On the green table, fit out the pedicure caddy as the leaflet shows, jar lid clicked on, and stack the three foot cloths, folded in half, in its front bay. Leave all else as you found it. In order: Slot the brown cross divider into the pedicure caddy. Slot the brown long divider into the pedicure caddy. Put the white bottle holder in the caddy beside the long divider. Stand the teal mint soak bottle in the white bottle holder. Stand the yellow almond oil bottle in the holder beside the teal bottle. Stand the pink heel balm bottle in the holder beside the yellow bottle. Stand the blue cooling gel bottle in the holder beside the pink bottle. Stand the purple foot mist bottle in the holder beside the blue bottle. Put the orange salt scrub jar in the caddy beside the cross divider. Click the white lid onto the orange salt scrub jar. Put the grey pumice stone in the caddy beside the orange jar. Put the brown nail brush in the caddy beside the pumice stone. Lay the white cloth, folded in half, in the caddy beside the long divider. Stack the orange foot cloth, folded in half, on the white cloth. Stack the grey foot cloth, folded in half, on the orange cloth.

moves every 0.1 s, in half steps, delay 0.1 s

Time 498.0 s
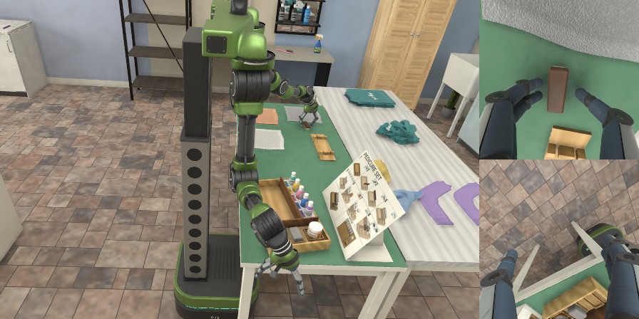C534 R552734420500600500411500546126t500425646i512574647m488574647e521700510 L635757747497600499599503514050t500534645i512467647m488467647e566669684

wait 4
L498498496
hold
hold
L498498496
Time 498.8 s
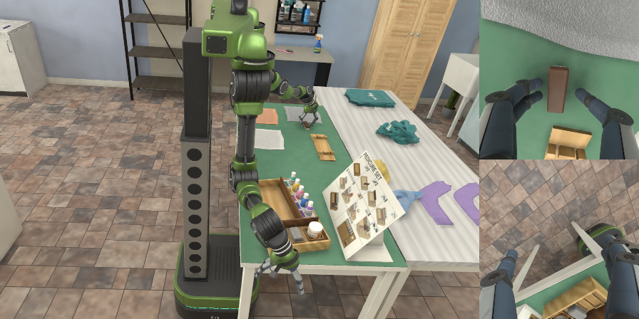C534 R552734420500600500411500546126t500425646i512574647m488574647e521700510 L635757746497600499599503514050t500534645i512467647m488467647e566669684

hold
hold
hold
L498496500t500495500i500505500m500505500
L496494500
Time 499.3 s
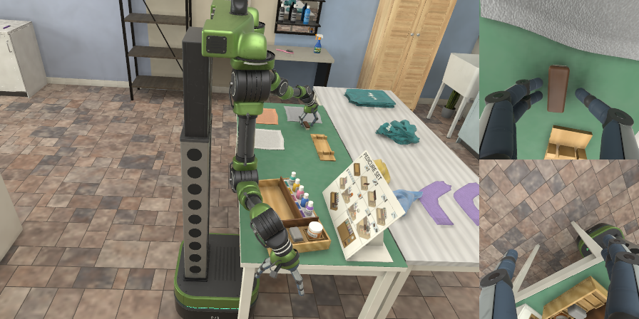C534 R552734420500600500411500546126t500425646i512574647m488574647e521700510 L635757746497600499599503514050t500534645i512467647m488467647e565669683

L494492500502498500500i500505500m500506500
L492494500t500495500i500505500m500506500
Lt500496500i500505500m500506500
L496496500t500496500i500505500m500506500
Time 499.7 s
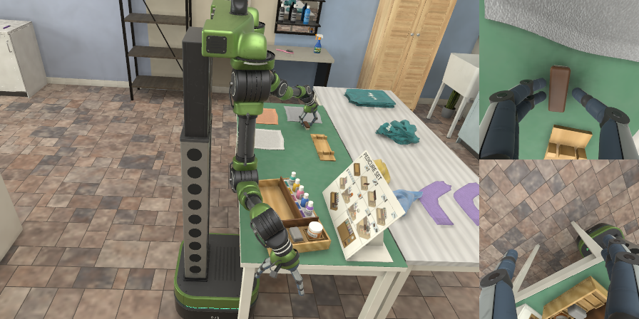C534 R552734420500600500411500546126t500425646i512574647m488574647e521700510 L634756746497600500599503514037t500528645i512473647m488474647e565671683

Lt500496500i500505500m500506500
Lt500496500i500505500m500506500
Lt500496500i500505500m500506500
Lt500496500i500505500m500506499
